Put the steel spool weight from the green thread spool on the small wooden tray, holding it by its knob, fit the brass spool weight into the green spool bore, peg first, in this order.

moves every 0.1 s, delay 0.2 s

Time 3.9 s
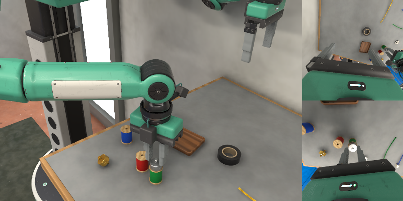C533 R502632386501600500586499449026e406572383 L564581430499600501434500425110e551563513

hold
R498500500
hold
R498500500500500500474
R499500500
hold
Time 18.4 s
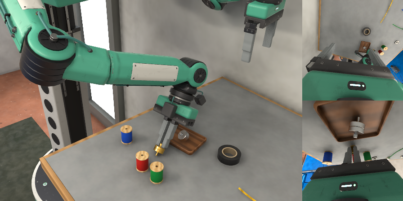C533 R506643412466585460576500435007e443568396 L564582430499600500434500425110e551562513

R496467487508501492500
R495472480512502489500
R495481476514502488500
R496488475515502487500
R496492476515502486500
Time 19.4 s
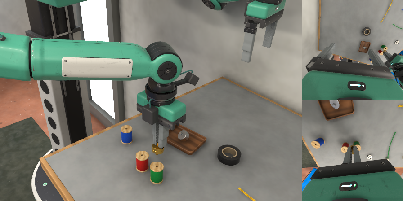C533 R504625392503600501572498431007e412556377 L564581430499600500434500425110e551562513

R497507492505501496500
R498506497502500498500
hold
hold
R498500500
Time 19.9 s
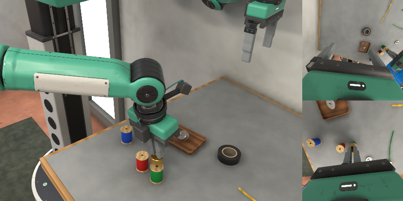C533 R503628387513598513571499430007e402558376 L564582430499600500434500425110e551562513

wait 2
R499502500501501499500
R499504500
R499505500
R499506501
R499506501
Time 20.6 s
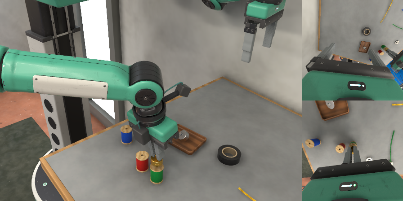C533 R503629387514598513571499429007e402558376 L564582430499600501434500425110e551563513

R498506500
R498506500
R499505500
hold
hold
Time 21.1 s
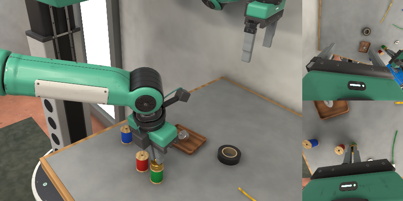C533 R503632387514598514571499429007e402560377 L564582430499600501434500425110e551562513

hold
R498502500500500500525
hold
hold
hold
hold
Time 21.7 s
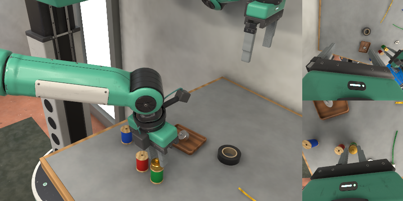C533 R503633387514598513571500429032e402560377 L564582430499600500434500425110e551562513

hold
hold
R499493499
R498484498
R497474498
R497467499
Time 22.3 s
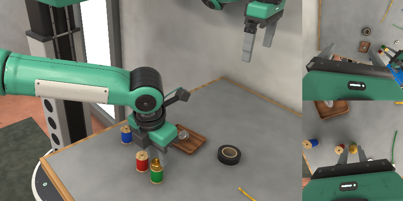C533 R503631387514598513571500429032e402560377 L564582430499600501434500425110e551562513

R497464499
R497466498
R497475498
R498483499
R499491500
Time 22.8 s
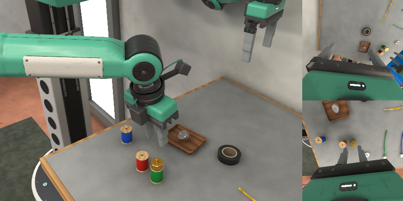C533 R502614386514598513571499429032e400553374 L564581430499600500434500425110e551562513

R499497500
hold
hold
hold
hold
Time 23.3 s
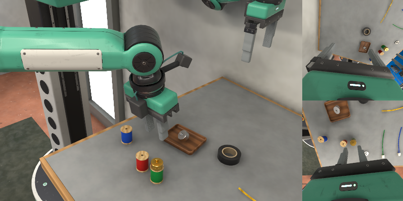C533 R502611386514598513571500429032e399551373 L564582430499600501434500425110e551562513

hold
hold
hold
hold
hold
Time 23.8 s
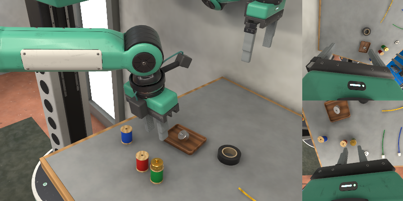C533 R502611386514598513571500429032e399551373 L564582430499600500434500425110e551562513

done
